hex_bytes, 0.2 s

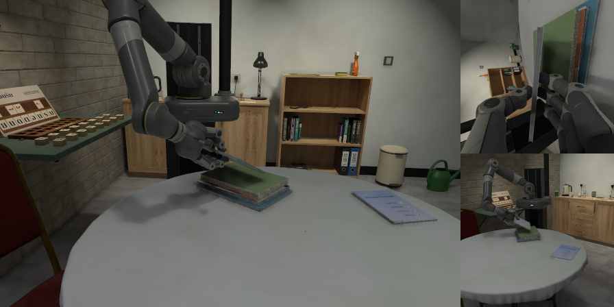R -33 295 980, 61 52 60, -38 86 -36, 2, tips 0 -19 174, 30 7 176, 0 6 177, -30 5 177. Base. Camera 434, 1 29 96, 100 -2 0

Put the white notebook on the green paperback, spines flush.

87477B97681374A781FFF800800800800800800800800800800800800800800800
